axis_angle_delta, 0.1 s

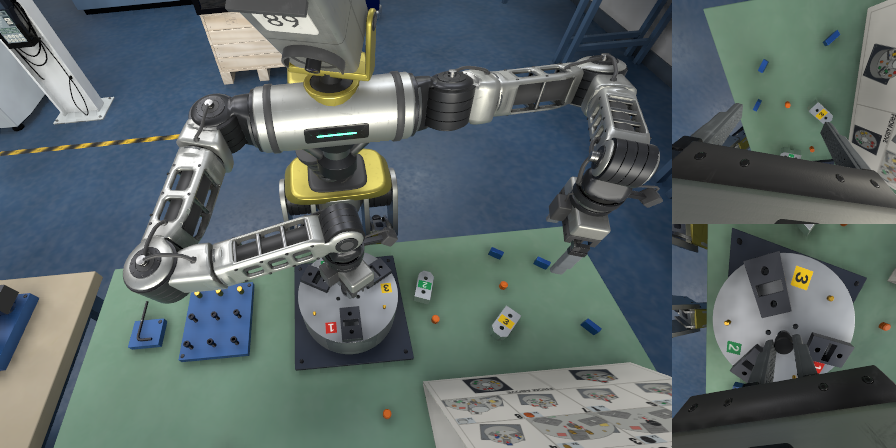R 309 -9 124, -1 1 -100, 87 49 0, 25. L 290 400 183, 0 0 -100, 93 -36 0, 110. Base. Camera 610 -21 757, -59 0 -81, 9 99 -6

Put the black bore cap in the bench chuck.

right position: 0.0 0.1 0.0; rotation: -0.97 -0.25 -0.03 0.4; gripper: 0.0
base: 0.0 0.0 0.0
